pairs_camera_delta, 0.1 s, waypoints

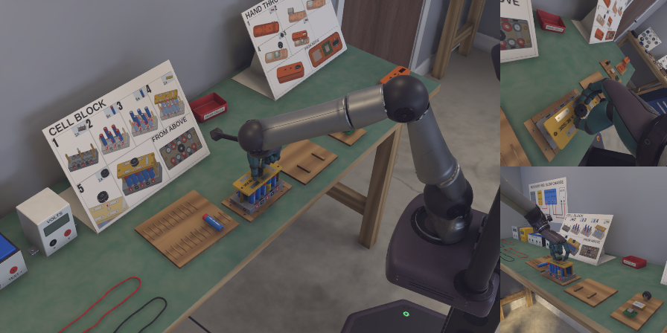R 20 8 1677, -2 74 67, 27 -65 72, 36, tips 15 22 124, 23 72 125, 6 72 125, -10 41 66, -21 39 60. Base. Camera 1235, 2 -74 -68

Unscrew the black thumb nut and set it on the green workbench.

position x=+0 y=+2 z=-1 rotation rx=-0.9 ry=+30.2 rz=+26.8 grip=-7 thumb thumb_x=+0 thumb_y=+3 thumb_z=+0 index index_x=+0 index_y=-4 index_z=+0 middle middle_x=+0 middle_y=-5 middle_z=+0 ring ring_x=+0 ring_y=+0 ring_z=+0 little little_x=+0 little_y=+0 little_z=+0 | base forward=+0 left=+0 turn_left=+0.0
